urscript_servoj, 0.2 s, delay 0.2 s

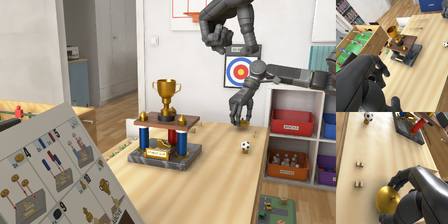R joints 134 128 -115 99 102 -80 -63, 244 -565 778, 0 0 -100, 80 60 0, 53, tips 15 11 125, 24 80 126, 6 79 125, -10 40 61, -21 39 55. L joints 115 34 -72 99 108 -76 13, 448 24 1080, -12 -6 -99, -50 87 0, 28, tips 16 -17 107, 16 -76 108, 6 -44 74, -10 -40 66, -21 -39 60. Torso joints 189. Base. Camera 596 604 1125, -4 -97 -25, -100 5 0
servoj([2.3423, 2.2367, -2.0094, 1.7335, 1.7869, -1.3884, -1.1069]) # right
rq_move(113) # right
set_thumb([0.015, 0.011, 0.125]) # right
set_index([0.024, 0.080, 0.126]) # right
set_middle([0.006, 0.079, 0.125]) # right
set_ring([-0.010, 0.040, 0.061]) # right
set_little([-0.021, 0.039, 0.055]) # right
servoj([2.0028, 0.5906, -1.2583, 1.7233, 1.8894, -1.3282, 0.2337]) # left
rq_move(182) # left
set_thumb([0.016, -0.017, 0.107]) # left
set_index([0.016, -0.076, 0.108]) # left
set_middle([0.006, -0.044, 0.074]) # left
set_ring([-0.010, -0.040, 0.066]) # left
set_little([-0.021, -0.039, 0.060]) # left
set_torso([0.189])
set_base([0.000, 0.000, 0.0000])

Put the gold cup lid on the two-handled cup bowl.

servoj([2.3390, 2.1202, -1.8802, 1.8433, 1.8238, -1.4510, -0.8708]) # right
rq_move(153) # right
set_thumb([0.016, 0.029, 0.123]) # right
set_index([0.023, 0.069, 0.125]) # right
set_middle([0.006, 0.070, 0.123]) # right
set_ring([-0.009, 0.041, 0.058]) # right
set_little([-0.021, 0.039, 0.052]) # right
servoj([2.0042, 0.5902, -1.2575, 1.7224, 1.8901, -1.3292, 0.2339]) # left
set_base([0.000, 0.000, 0.0002])
